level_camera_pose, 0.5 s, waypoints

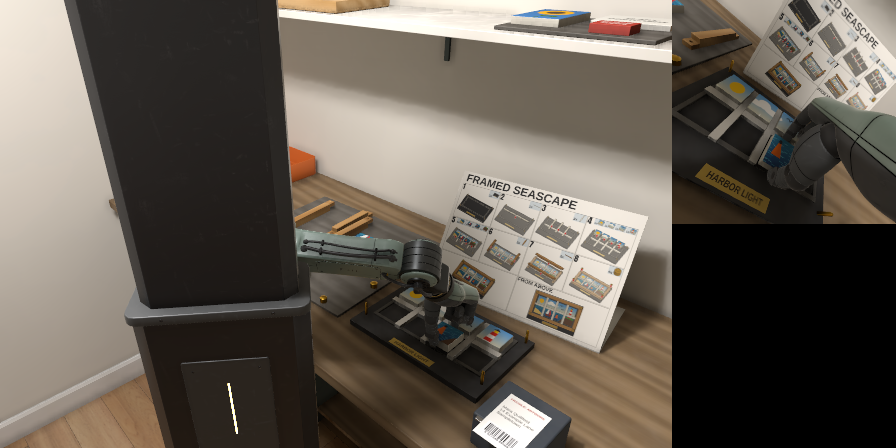R 208 728 873, 0 100 0, 73 0 69, 33, tips 19 20 149, 19 90 150, 8 54 76, -14 52 67. Base. Camera 782, -1 47 88, 100 3 0
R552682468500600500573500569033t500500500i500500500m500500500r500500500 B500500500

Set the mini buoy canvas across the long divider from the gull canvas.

R552684468500600500573500569017t501511499i501490499m500499501
